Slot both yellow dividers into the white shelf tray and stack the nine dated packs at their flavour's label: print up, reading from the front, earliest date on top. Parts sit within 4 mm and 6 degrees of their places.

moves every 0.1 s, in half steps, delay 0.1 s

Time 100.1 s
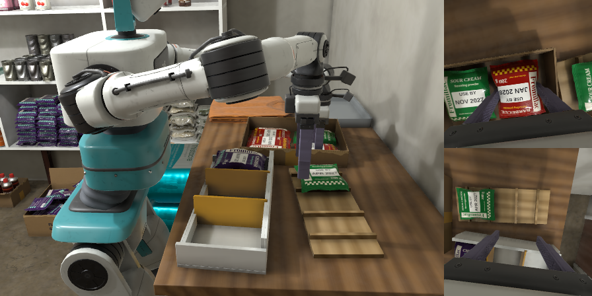C524 R544602449500600500486500401102e504531385 L576639544500600499484499401098e508566576

L502448500
L500412500
L496388498500496500500
L487392484500482500500e504446504
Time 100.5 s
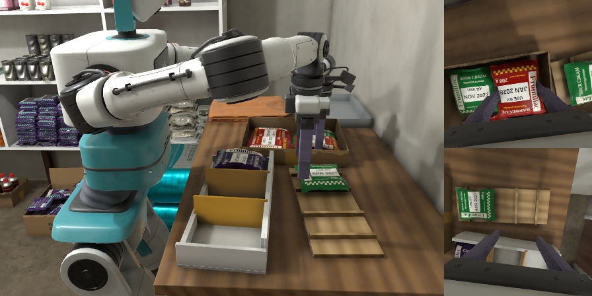C524 R544602449500600500486500401102e504531385 L576625545500600499484500401098e508559578

L469414465500464502500
L452444444500442502500
L438470430500424502500
L432490424500416502500
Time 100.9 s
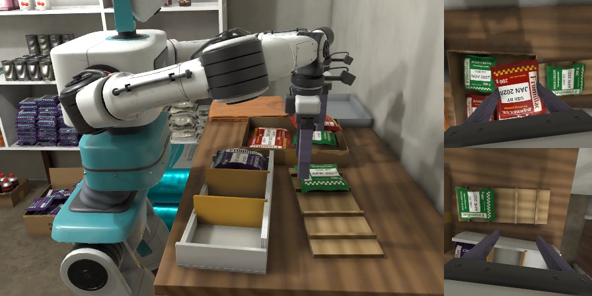C524 R544602449500600500486500401102e504531385 L569609535501600500517499402098e508553579

L432498424500414502500
L432502424500414502500e506506488
L432502424500414502500e509498484
L432500422500414502500
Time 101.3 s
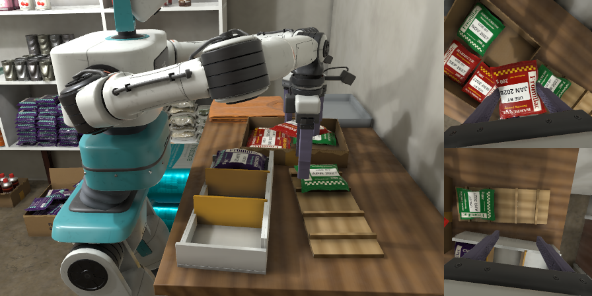C524 R544602449500600500486500401102e504531385 L554609519501600500573500432098e509554577

L430500422500414502500
L430500424498414502500
L432502424498414502500
L434500424500414502500
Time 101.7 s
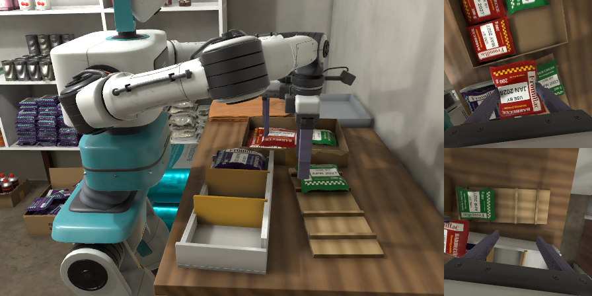C524 R544602449500600500486500401102e504531385 L539609502500600500599500489098e512555570

L432500424500414502500
L432500424500414500500e516498446
L432502424500414500500e516492436
Re498500500 L432502424500414502500
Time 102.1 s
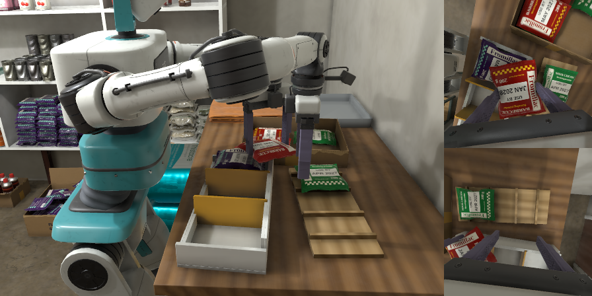C524 R544602449500600500486500401102e504531385 L525609485501600500586499551098e516554557

L432500426498414502500
L436496428498420500500
L440502434500428502500
L456500447500440502500
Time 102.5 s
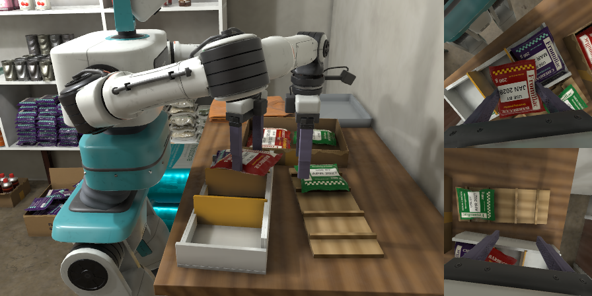C524 R544602449500600500486500401102e504530385 L510610469501600501541499591097e518554541

L467500463498456500500
L483500481498476500500
hold
hold
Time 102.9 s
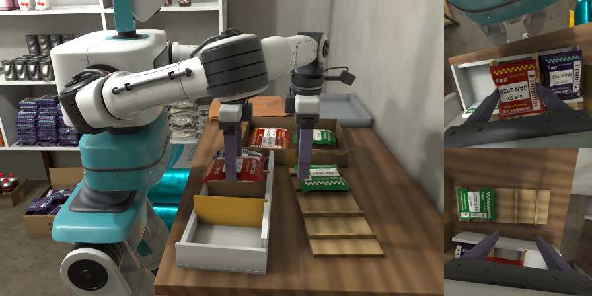C524 R544602449500600500486500401102e504530385 L504610462500600500515500599097e518554536

hold
hold
L500518500500502500493
L500542502
